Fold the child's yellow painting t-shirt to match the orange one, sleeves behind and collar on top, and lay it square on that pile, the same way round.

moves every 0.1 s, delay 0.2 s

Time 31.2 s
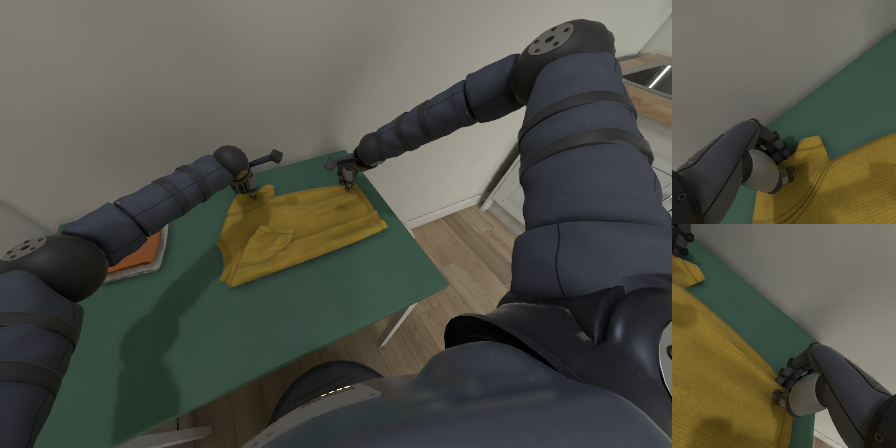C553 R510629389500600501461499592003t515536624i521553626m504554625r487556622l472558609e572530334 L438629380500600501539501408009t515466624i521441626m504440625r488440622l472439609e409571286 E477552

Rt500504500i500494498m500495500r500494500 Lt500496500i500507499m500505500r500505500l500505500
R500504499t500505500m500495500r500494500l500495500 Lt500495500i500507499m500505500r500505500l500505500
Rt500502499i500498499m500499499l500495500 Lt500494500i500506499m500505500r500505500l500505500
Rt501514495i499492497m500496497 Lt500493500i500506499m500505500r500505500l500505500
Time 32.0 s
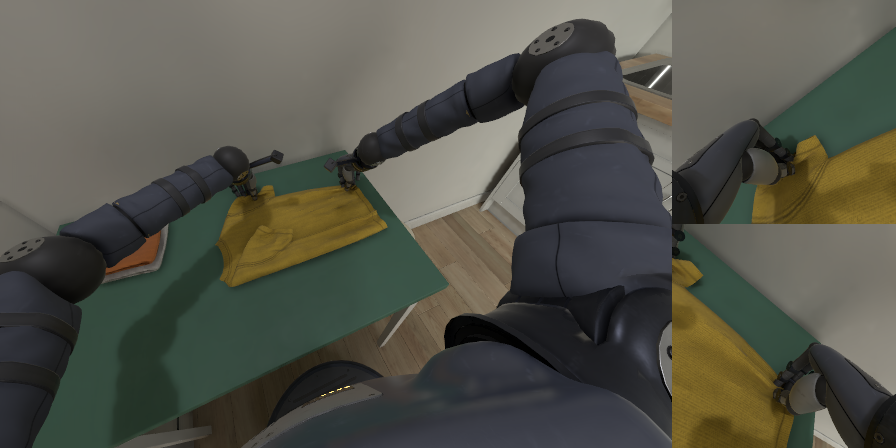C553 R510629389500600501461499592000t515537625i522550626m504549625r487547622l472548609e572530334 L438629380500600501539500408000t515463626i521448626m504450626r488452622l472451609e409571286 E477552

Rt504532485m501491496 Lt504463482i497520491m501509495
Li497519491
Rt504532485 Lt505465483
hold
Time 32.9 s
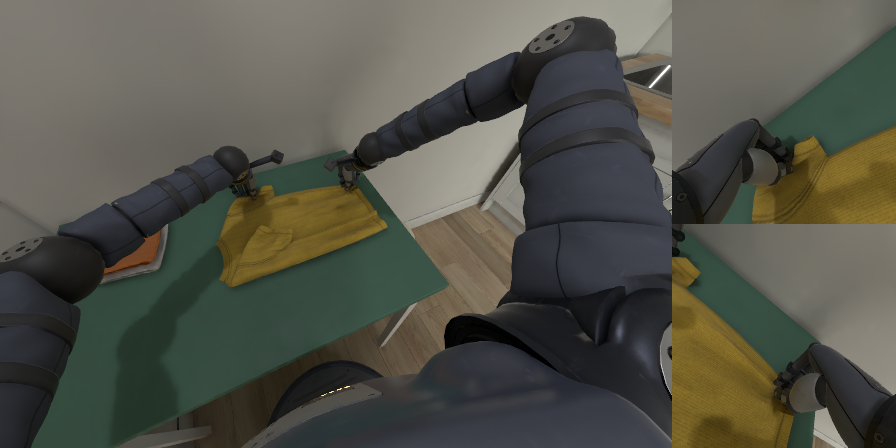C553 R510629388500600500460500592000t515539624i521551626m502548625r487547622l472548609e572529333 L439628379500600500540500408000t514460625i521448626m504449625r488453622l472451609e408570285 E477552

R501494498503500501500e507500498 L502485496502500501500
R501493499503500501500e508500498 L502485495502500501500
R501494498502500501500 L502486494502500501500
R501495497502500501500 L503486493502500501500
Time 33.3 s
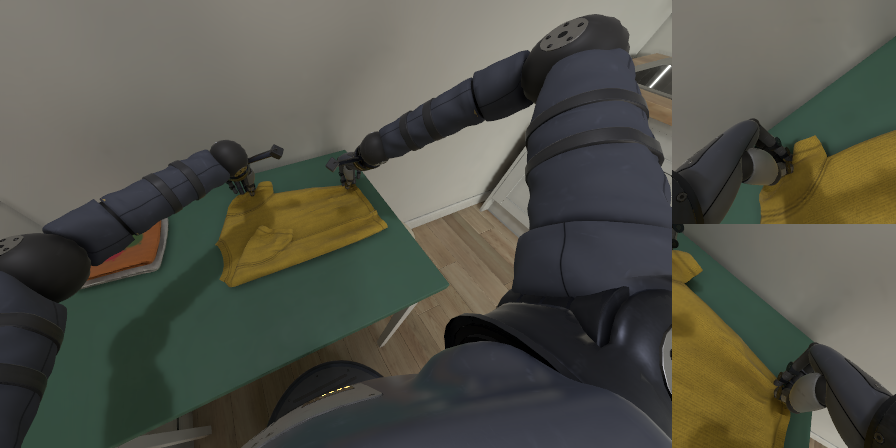C553 R510627388498600504460496592000t515539624i521551626m502548625r487547622l472548609e575528332 L439622377498600503540504408000t514459625i521448626m504449625r488453622l472451609e406568285 E477552

R501495497503500502500 L504486491502500501500
R501495497503500502500 L504485490503500502500
R502495496503500501500 L505486489503500502500
R502495495503500501500 L506487487503500501500
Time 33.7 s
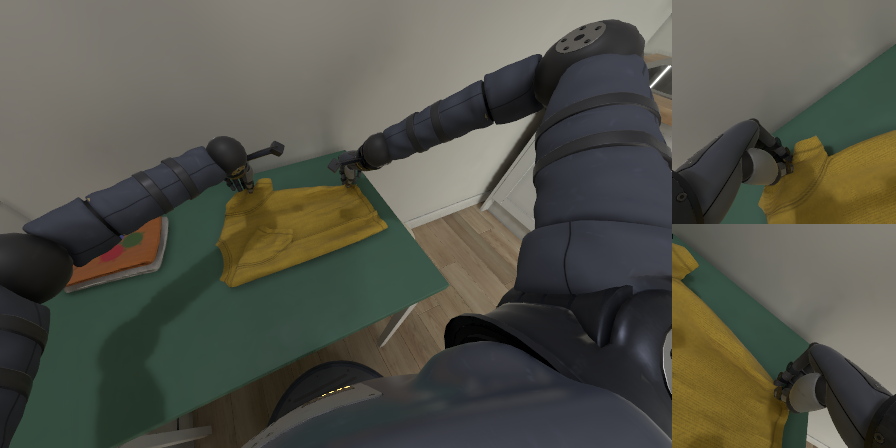C553 R510625387496600508460491591000t515539624i521551626m502547625r487547622l472548609e579530331 L441616373496600507540508409000t514459625i521448626m504449625r488453622l472451609e402565283 E477552

R502495495503500502500 L506488486503500501500
R502495495503500502500 L507489485502500501500
R503496495504500501500 L507490484502500501500
R503497495504500501500e507501497 L508492483503500502500e492495495
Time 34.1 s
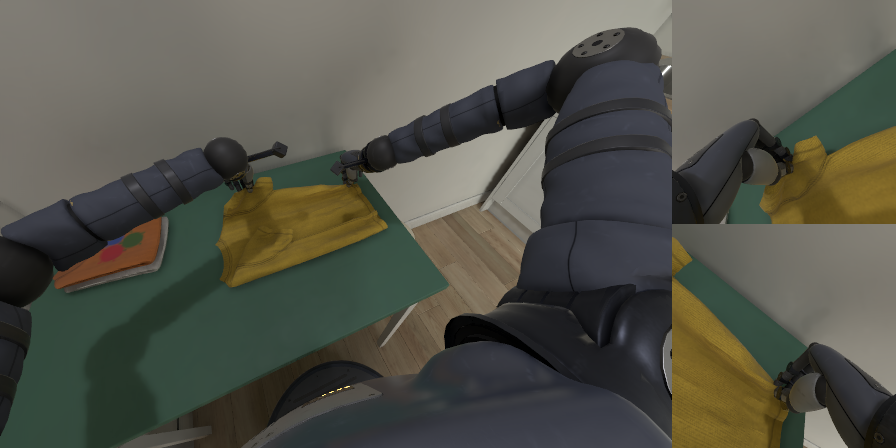C553 R511622385494599513461486591000t515539624i521551626m502547625r487547622l472548609e584531330 L443610368495599512540513409000t514459625i521448626m504449625r488453622l472451609e399564281 E477552

R502498494503500502500e505499497 L508494482503500502500
R502498494503500502500e505500497 L508496481503500501500
R503499494503500501500e507501497 L508498481503500501500
R503499494504500501500e505502498 L508500482503500502500
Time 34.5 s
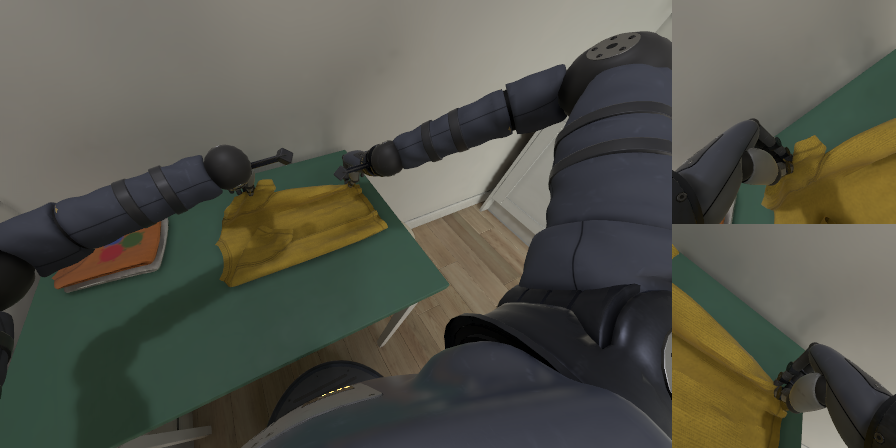C553 R512621383492598518461480590000t515539624i521551626m502547625r487547622l472548609e587531328 L447607360493598517539518410000t514459625i521448626m504449625r488453622l472451609e396563279 E477552

R503500494504500502500e505503498 L508502482503500502500
R503501494503500502500e505503498 L508504482503500501500
R502502495503500502500e504504499 L507506483503500501500
R502502495504500501500e504504499 L507507484502501501500
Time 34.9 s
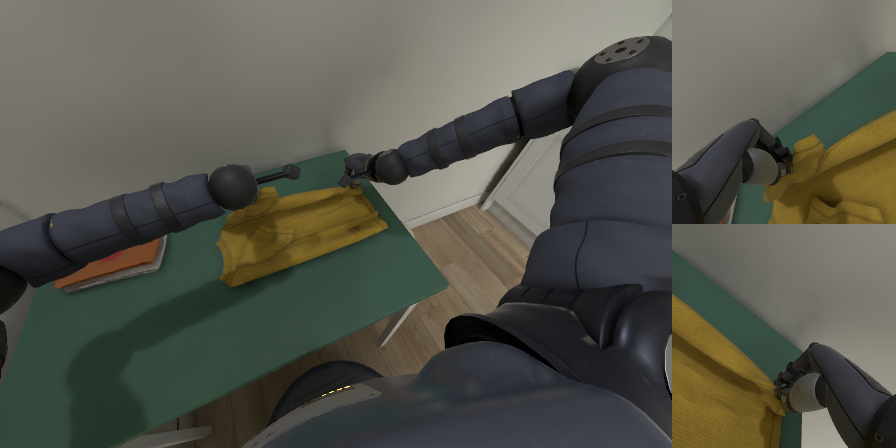C553 R513621380490597523462474589000t515539624i521551626m502547625r487547622l472548609e589532327 L450608352490597522539524411000t514459625i521448626m504449625r488453622l472451609e394564278 E477552

R502503495503500501500e503503499 L507508486502500502500
R502504496503500502500e501503500 L506510487503500502500
R502503496503500502500 L506511488503500501500
R501504496503500501500 L504511489502500501500
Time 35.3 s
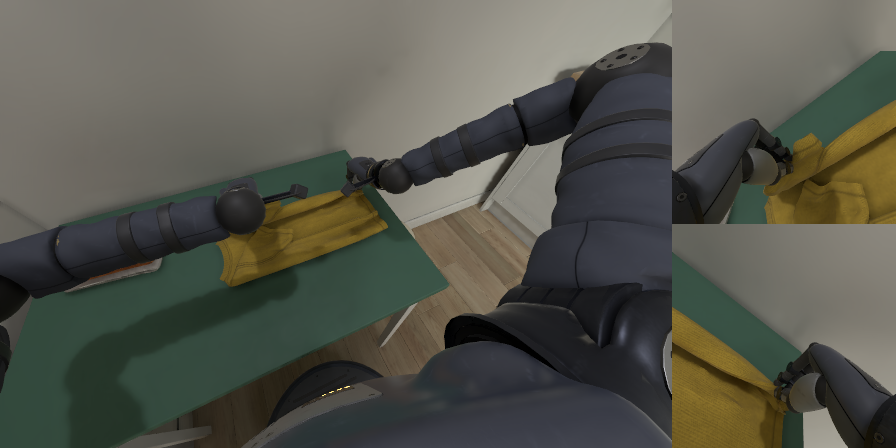C553 R514622379487595528462469587000t515539624i521551626m502547625r487547622l472548609e590534327 L453611346488596526538529412000t514459625i521448626m504449625r488453622l472451609e394567277 E477552

R501504497503500501500e500504501 L504511491502500501500
R501504497503500501500e497500502 L504511492502500501500
R501504497503500501500e496498502 L503512493502500501500
R501504498502500501500e493498503 L502511495503500501500
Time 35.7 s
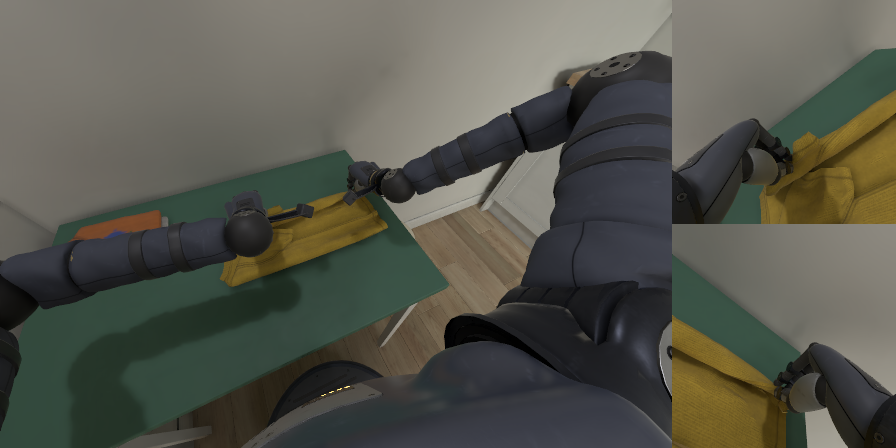C553 R515624377486593533463464586000t515539624i521551626m502547625r487547622l472548609e591535327 L454616342487595529538532413000t514460625i521448626m504449625r488453622l472451609e395571276 E477552

R501504499502500501500e494498503 L502511496502500501500
R501503499502500501500e493498503 L502511496502500501500
R500504499502500501500e493498503 L501511497
R500503499e492498503 L501510498501500501500
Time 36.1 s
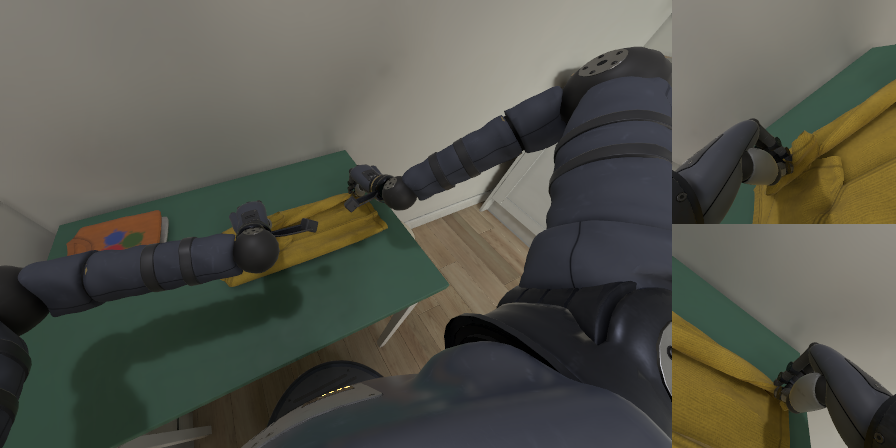C553 R515625377484592536463461585000t515539624i521551626m502547625r487547622l472548609e588534328 L455621340485593533537536414000t514460625i521448626m504449625r488453622l472451609e396574276 E477552

L500506499
hold
R500501500
hold
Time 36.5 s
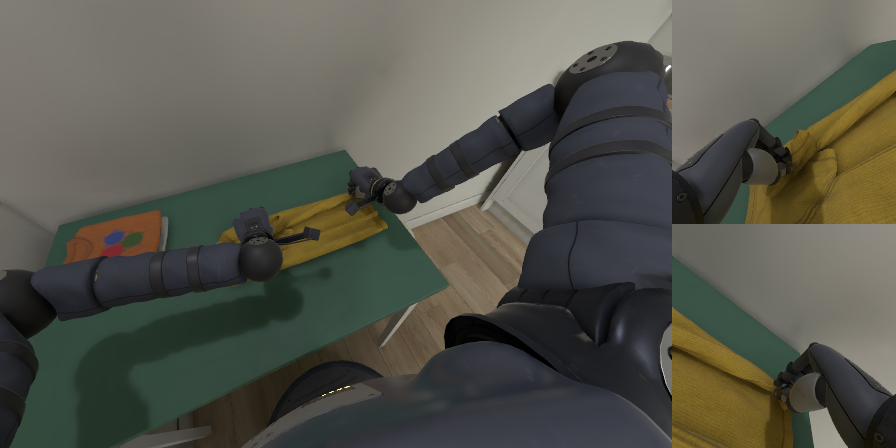C553 R515626376484592537464460584000t515539624i521551626m502547625r487547622l472548609e586534329 L455624339485593534537537415000t514460625i521448626m504449625r488453622l472451609e396575276 E477552

hold
R500500499499500499500 L500500499499500499500
R501499498497500498500 L500500498498500498500
R501499498495500498500 L501500498496501498500
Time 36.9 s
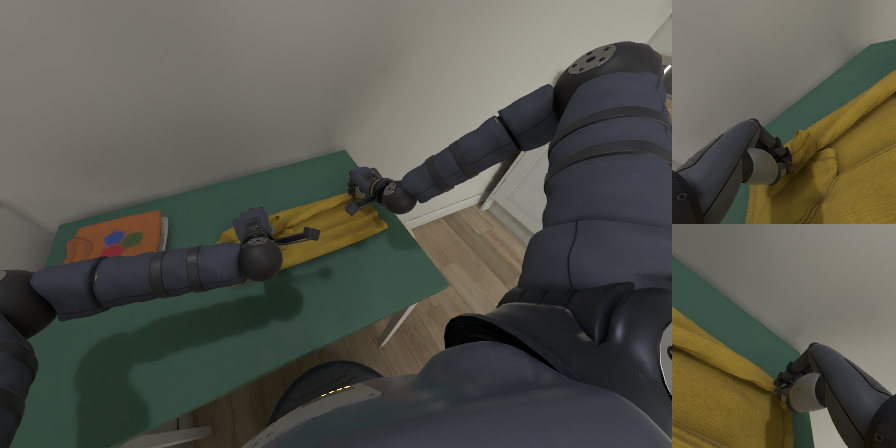C553 R515626376484592536463461584000t515539624i521551626m502547625r487547622l472548609e586533329 L455624339485593533537536415000t514459625i521448626m504449625r488453622l472451609e396575276 E477552

R501499498495500498500 L501500498495501498500
R501499498495500498500 L501500498496500498500
R500499498496500498500 L501501498497500498500
R500499498
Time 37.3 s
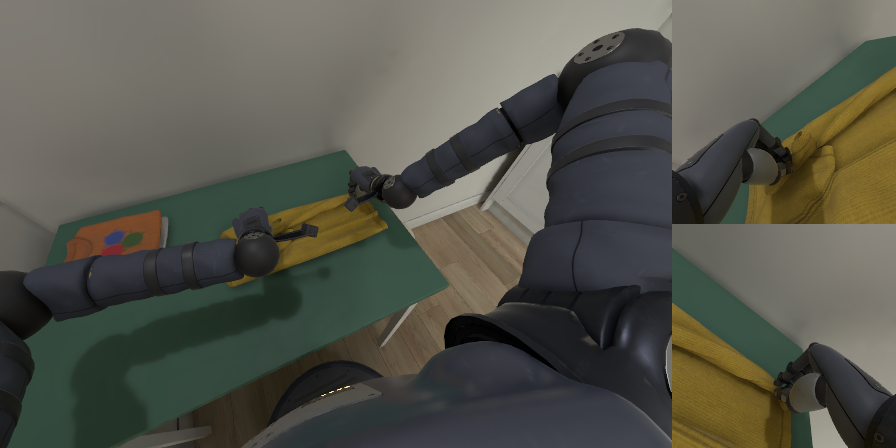C553 R515626375487595529462468587000t515539624i521551626m502547625r487547622l472548609e585530329 L456624338488595527538530412000t514459625i521448626m504449625r488453622l472451609e395575275 E477552

L500500499499500499500
hold
hold
R501500499497500499500 L500500499498500499500
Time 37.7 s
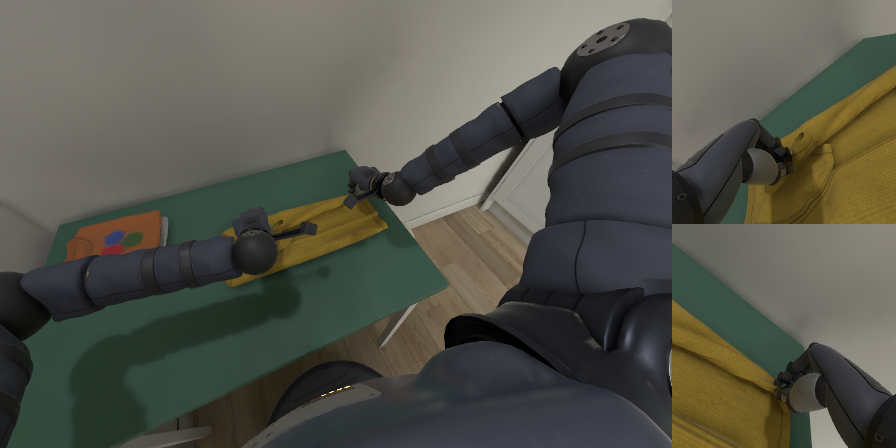C553 R515626375488595528462470588000t515539624i521551626m502547625r487547622l472548609e584528329 L456624338490596526538528412000t514459625i521448626m504449625r488453622l472451609e395575275 E477552

R501500498494500498500t503522490i499488495m502498498r500506501l499506501 L501499497496500498500t504476489i499512495m500503498r499494501l498494501
R501499497494500497500t501499499i500507500m501515501r499516501l497516502 L502499496495500498500t502502498i500489501m500486500r499484502l497480502
R501499496494500497500t500478501i500523500m500529502r499528501l499528501 L502499496495500498500t502521500i500477501m500474501r499469500l499472501
R502499496494500497500t500472501i500527499m500525500r500527500l502527499 L501499496495500498500t502526500i499474499m501470500r500475500l501475500
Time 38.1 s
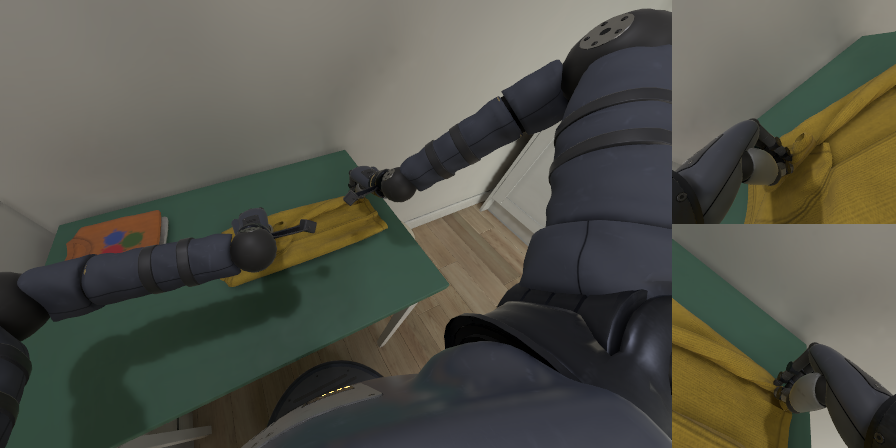C553 R516626374491597521461477589000t515540624i522553626m503551625r487552623l471554610e582525328 L457624336492597521538522410000t514458624i522446626m503446625r487447623l470445610e395575275 E477552

R502499497494500497500t500475500i499523499m501515499r501517499e494489498 L501499496495500498500t500529500i499482498m501480499r501485499l502485499
R501499496494500497500t500489499i499511499m501508498r501508498l502508499 L502499496494500498500t499515499i500489498m500492499r501491499l502490498e500495502
R501499497494500497500t500498500i499503500r501503499e496491498 L502499496494500498500t499507500
R502499497494500497500t500501500l500501500 L502500496495500498500r500496499
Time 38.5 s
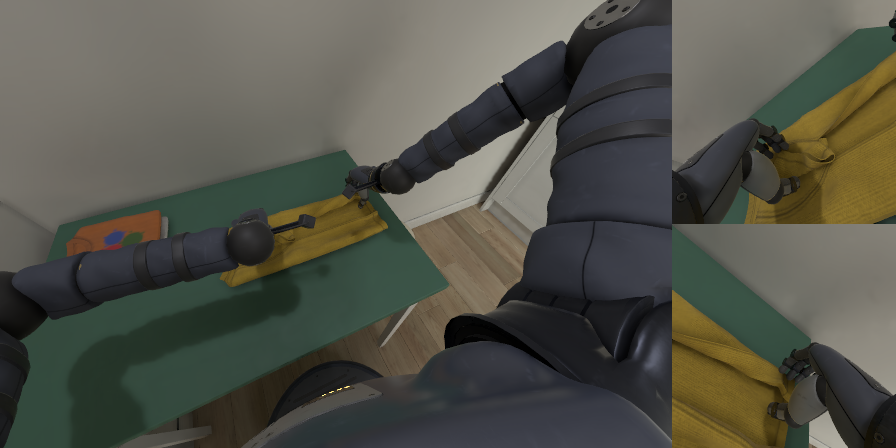C553 R517625372495599512461487591049t515514624i521580625m504576625r487578622l472581609e579520328 L457624334495599513539514409052t515487624i521421625m504418625r487422623l471419610e394574275 E477552

R502499497494501498500i500499500e494491498 L502500496495500498500
R501499497494500498500 L502499496495500497500
R501499496494500497500e491491499 L502499496495500497500
R501499496495500497500e491491499 L501500496495500498500
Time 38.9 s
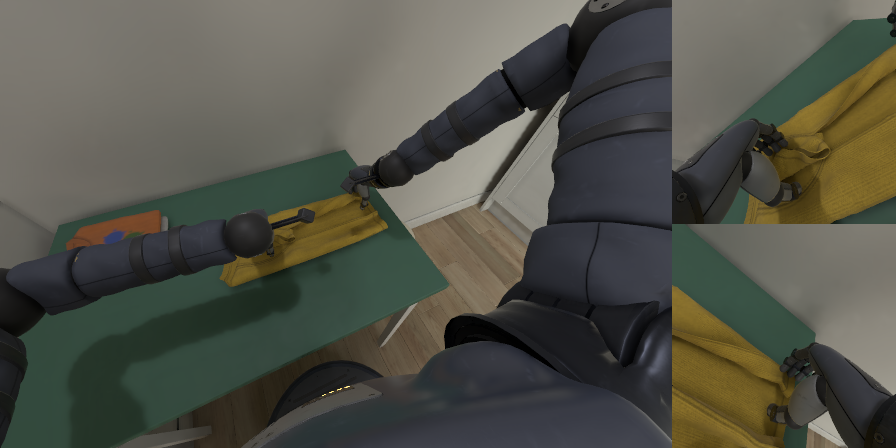C553 R518625370498600503461496592050t515514624i521579625m504579625r488580622l472582609e576516327 L458623332498600505539505408055t515489624i521418625m504418625r487418622l472416609e394573275 E477552

R501499496494500497500e489490499 L501500496495500498500
R502500497494500497500e487490498 L502499496495500498500
R502499497494500497500e486490498 L502499496495500498500
R502499497494500497500e491493498 L501499496495500498500
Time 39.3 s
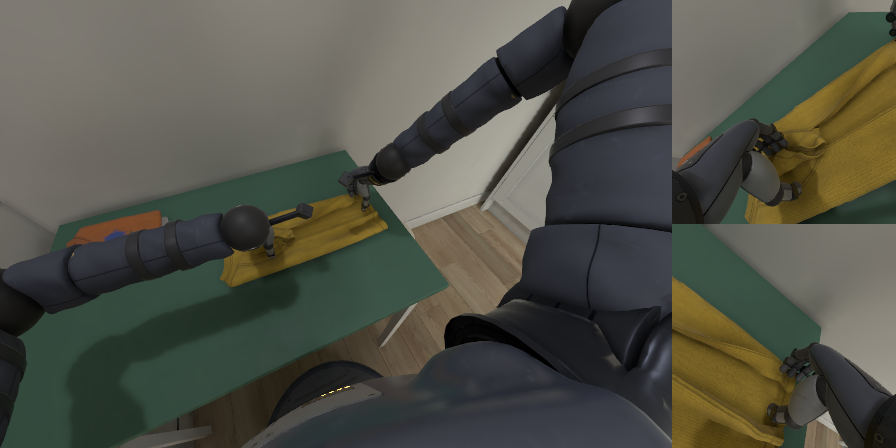C553 R518625368502600494461506592050t515514624i521579625m504579625r488580622l472582609e572512327 L459623330501600497539497408055t515489624i521418625m504418625r487418622l472416609e394573275 E477552

R501499497495500498500e497497499 L501499496495500498500
R500500498497500499500
Re499499500 L501500500499500499500
hold
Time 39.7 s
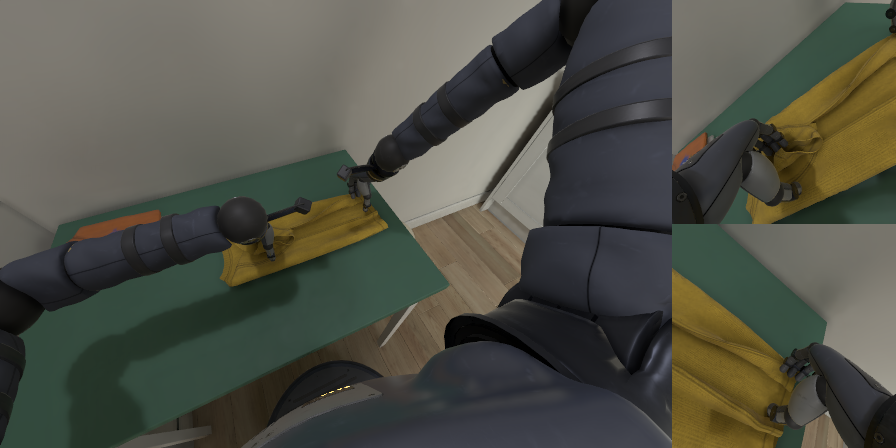C553 R519625367505599487461514591050t515515624i521579625m504579625r488580622l472582609e569510326 L460623329504600491539490409055t515489624i521418625m504418625r487418622l472416609e394572275 E477552

hold
R501500498499500499500e501500500 L501500497499500500500
R502499497498500499500e501498499 L502500495
R501499496497500499500e501499499 L503499494498500499500
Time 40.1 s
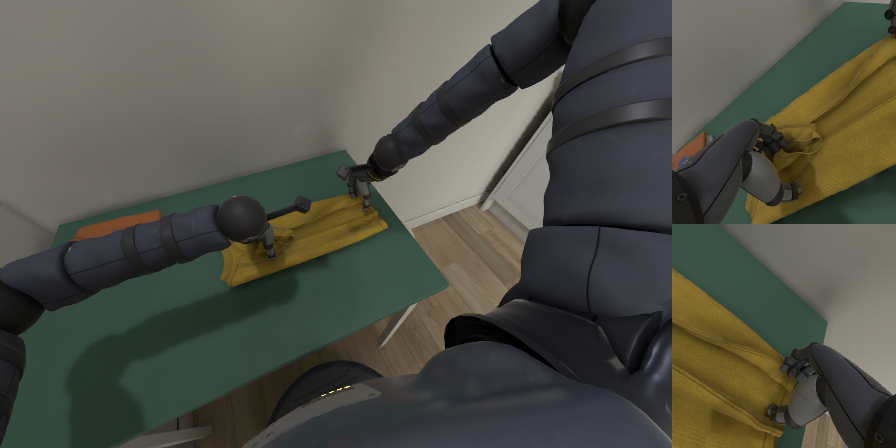C553 R519625366506599486461515591050t515514624i521579625m504579625r488580622l472582609e569510326 L460623328504599490539489409055t515489624i521418625m504418625r487418622l472416609e394573275 E477552

R501499495497500499500e500499499 L503499493497500499500
R502499495497500498500e500498499 L503499492497500499500
R503499494496500498500e500498499 L504499492497500499500
R503499493495500498500e500498499 L504499491497500499500
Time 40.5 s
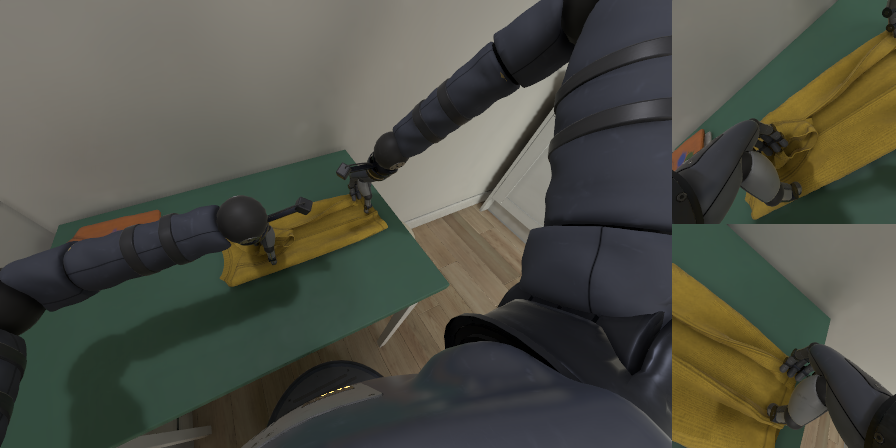C553 R520624364508598482462520590050t515514624i521579625m504579625r488580622l472582609e570510326 L461623325506599486539485409055t515489624i521418625m504418625r487418622l472416609e394573275 E477552

R503499493495500498500e501499499 L505498490496500498500
R504498492496499498500e504499498 L505498489
R504498490496499498500e507500498 L505498489498500499500
R505498488496500498500e510501498 L505498488498500499500
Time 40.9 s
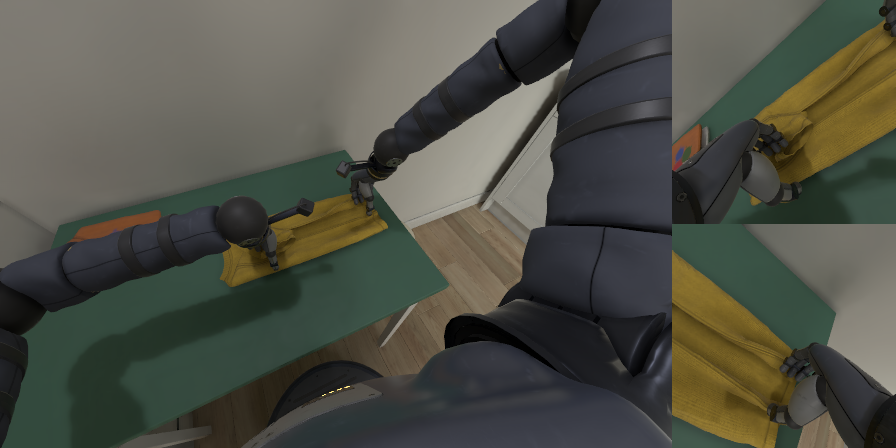C553 R521624361511596475462527588050t515514624i521579625m504579625r488580622l472582609e571509325 L463622321508598482539480410055t515489624i521418625m504418625r487418622l472416609e395573275 E477552

R505497488496500498500e512502497 L506498487498500499500
R505496490497500499500e512502497 L505498488498500500500
R504496491498500499500e513502497 L505497489
R503495492500500500500e513502496 L504496491499500500500
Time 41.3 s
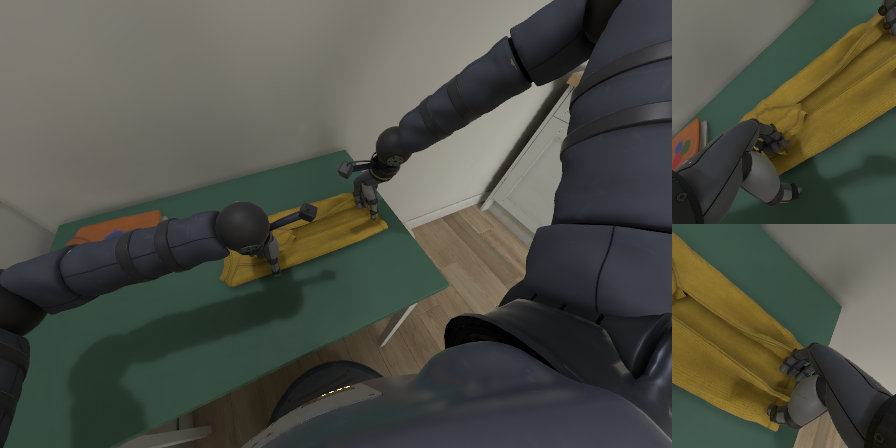C553 R524622356513595470462533587050t515514624i521579625m504579625r488580622l472582609e575510324 L466621315509597479538477411055t515489624i521418625m504418625r487418622l472416609e395574275 E477552

R503493493502500501500e514501494 L504495491
R502491494503500501500e516500493 L504493493500500500500
R502490495503500501500e516501493 L503492494501500500500
R502490496502500501500e516502493 L502491494e500492502
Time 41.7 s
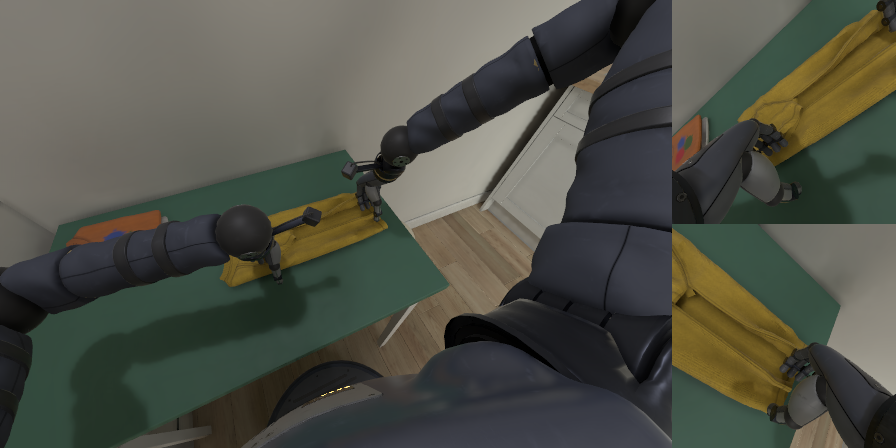C553 R525619353512595472462531587050t515514624i521579625m504579625r488580622l472582609e582510321 L467619312509597478539477411055t515489624i521418625m504418625r487418622l472416609e395573276 E477552

R502490497502500501500e514502493 L502490495501500500500e499487503
R501490498502500501500e511500494 L501490497e500485504
R501490498502500501500e508497494 L501491497501500501500e500486504
R500492498502500501500 L501492498e501490503
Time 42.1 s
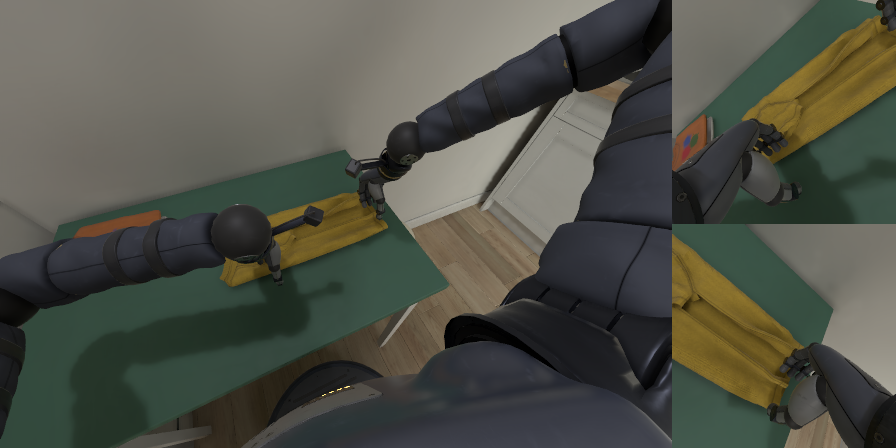C553 R525615352511596475462527588050t515514624i521579625m504579625r488580622l472582609e588511318 L468615309509598480539478410055t515489624i521418625m504418625r487418622l472416609e395568277 E477552

R500493499 L501493498
hold
hold
hold
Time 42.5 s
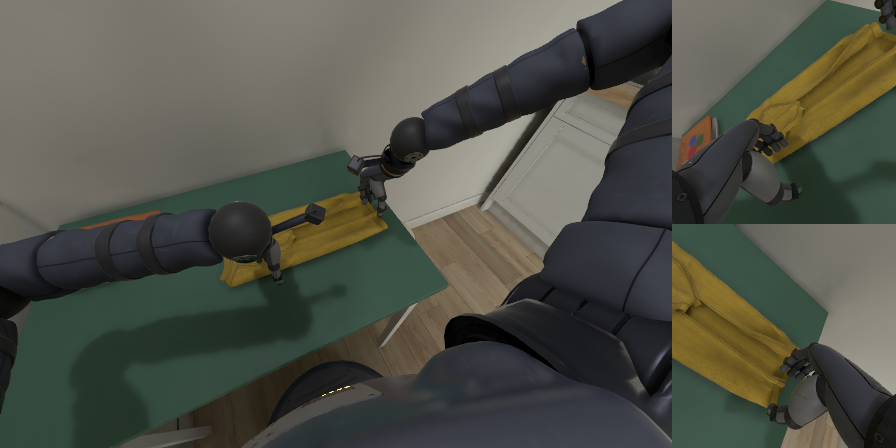C553 R525612351510597477461525589050t515514624i521579625m504579625r488580622l472582609e589510316 L468613309508598481539479410055t515489624i521418625m504418625r487418622l472416609e395566278 E477552

R498499503
R497498505
R496497506e498502502
R495498507e499505503
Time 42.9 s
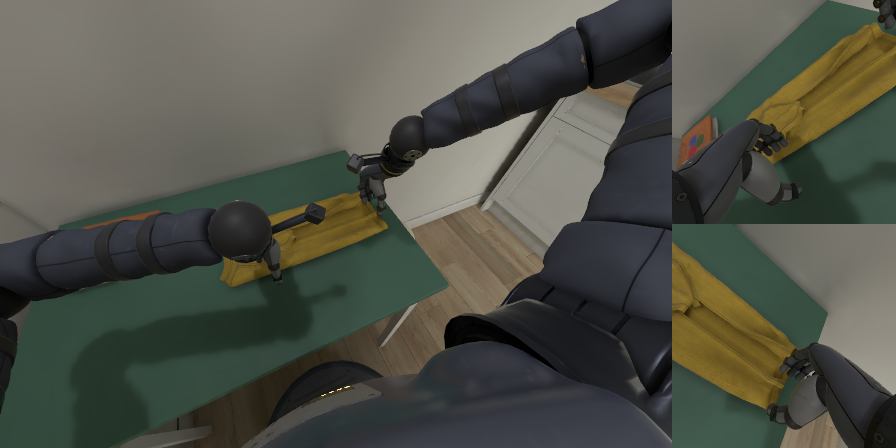C553 R525612352510597477462525589050t515514624i521579625m504579625r488580622l472582609e588510317 L468613309508598481539479410055t515489624i521418625m504418625r487418622l472416609e395566278 E477552

R494498508e499507505
R494498508499500500500e499506505
R494498509e496504505
R494499510
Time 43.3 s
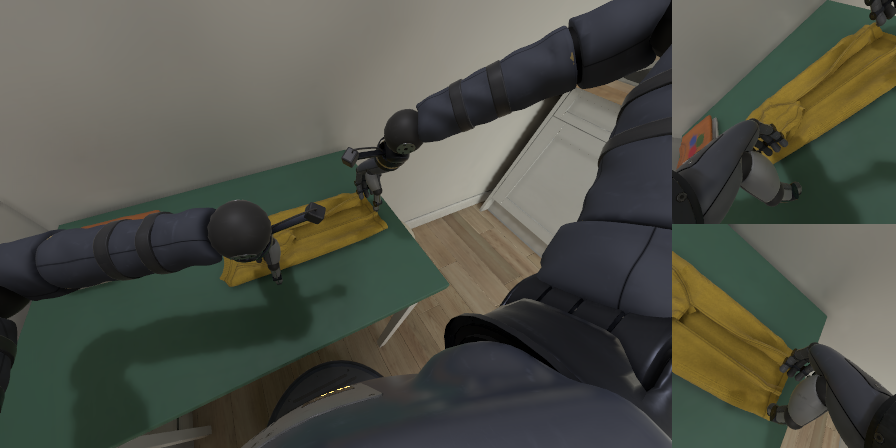C553 R522611356510597477462526589050t515515624i521579625m504579625r488580622l472582609e588512319 L468612309508598481539479410055t515489624i521418625m504418625r487418622l472416609e395566278 E477552

R493499511
R493499511499500500500
R494500510
R494501511499501499500
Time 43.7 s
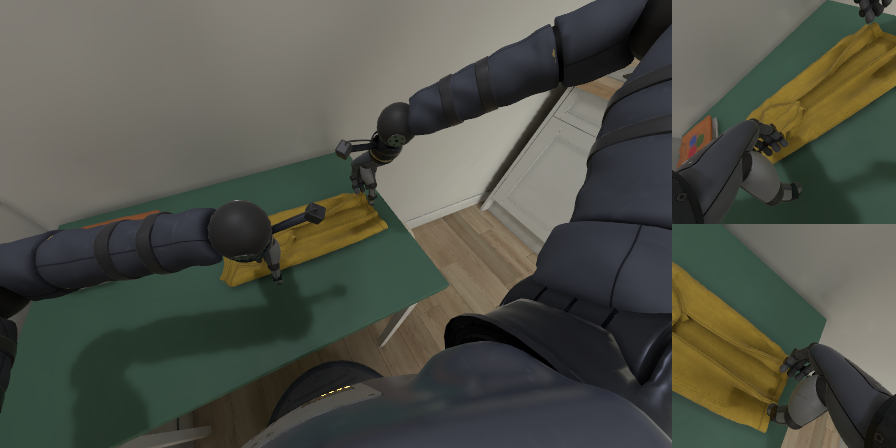C553 R520611360510596476462527588050t515514624i521579625m504579625r488580622l472582609e585512321 L468612309508598481539479410055t515489624i521418625m504418625r487418622l472416609e395566278 E477552

R493501512
R493503513499500499500
R493507513
R493510512499500500500
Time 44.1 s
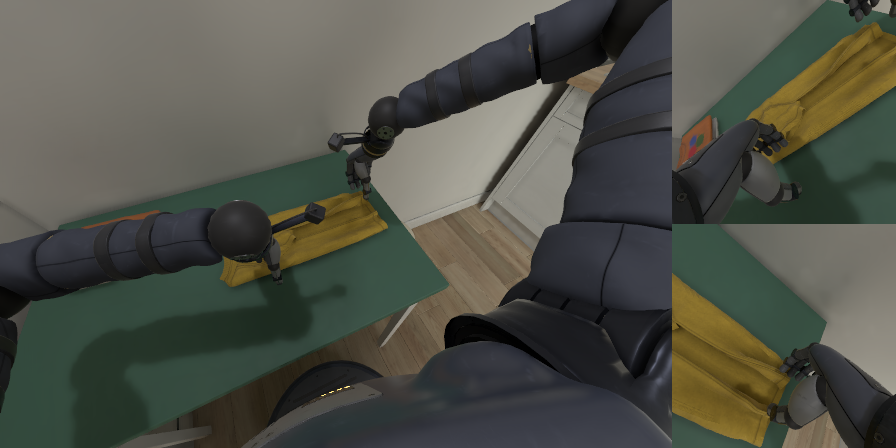C553 R517611366511596474463529588050t515515624i521579625m504579625r488580622l472582609e580514324 L468612309508598481539479410055t515489624i521418625m504418625r487418622l472416609e395566278 E477552

R496512508499500500500
R498513504499500500500
R500514499
R502514495
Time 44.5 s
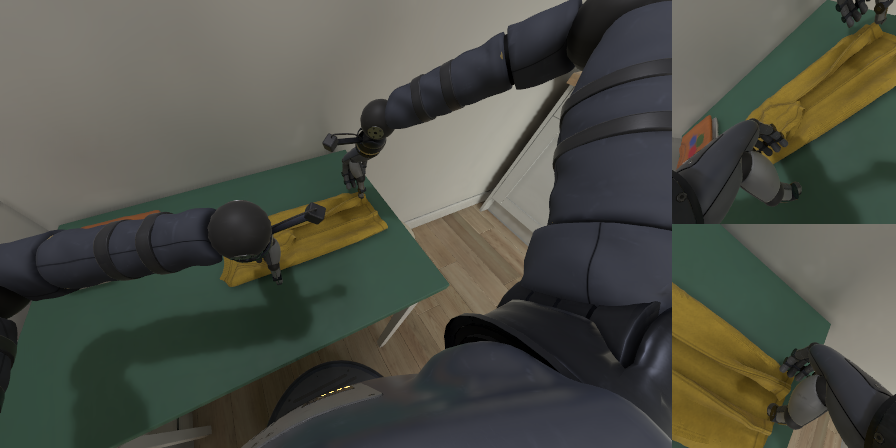C553 R515617369512595472462530588050t515515624i521579625m504579625r488580622l472582609e576517327 L468612309508598481539479410055t515489624i521418625m504418625r487418622l472416609e395566278 E477552

R503511493500500499500
R504507491499500499500
R505503489
R506501488498500500500
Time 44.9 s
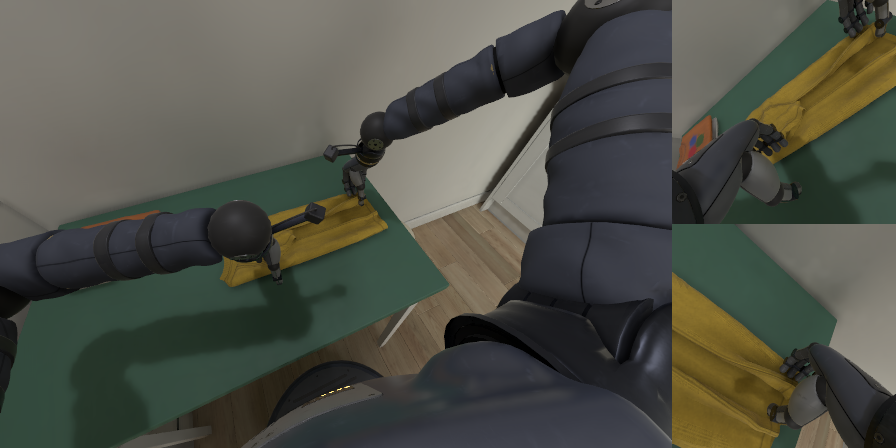C553 R516621366513595471463531587050t515514624i521579625m504579625r488580622l472582609e575518328 L468612309508598481539479410055t515489624i521418625m504418625r487418622l472416609e395566278 E477552

R506501488498500499500
R505502489
R504503490
R503503491499500500500
